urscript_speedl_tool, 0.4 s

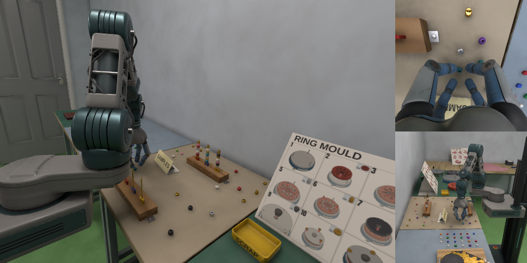R -249 401 749, 0 100 0, 7 0 100, 33, tips 0 -26 158, 27 0 158, 0 26 158, -27 0 158. Base. Camera 442, 2 31 95, 100 -7 0

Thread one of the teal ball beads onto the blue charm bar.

speedl(in_tool([-0.003, -0.004, 0.025, 0.00, 0.00, 0.00]), a=5)
rq_move(196)
set_thumb([0.000, -0.004, 0.000])
set_index([0.003, 0.000, -0.001])
set_middle([0.000, 0.003, -0.001])
set_ring([-0.002, 0.000, -0.001])
set_base([0.000, 0.000, 0.000])
